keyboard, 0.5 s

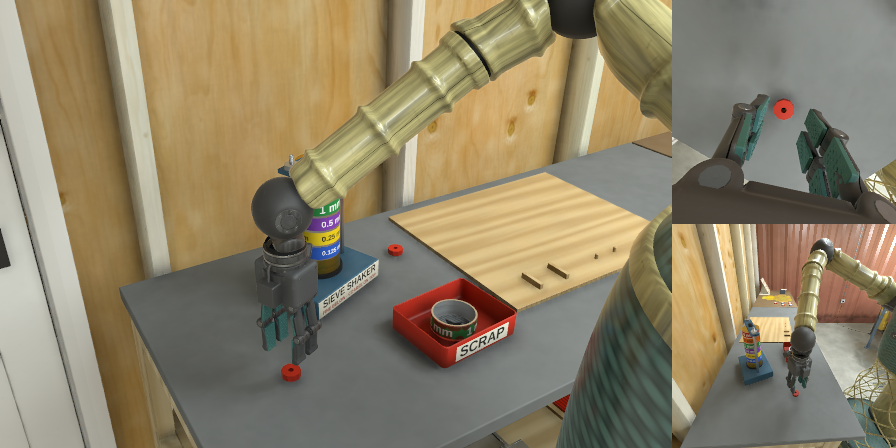R -75 643 808, 0 100 0, 81 0 -59, 46. Camera 718, 0 48 88, 100 0 0

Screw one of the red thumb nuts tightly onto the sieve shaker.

> f21 s1
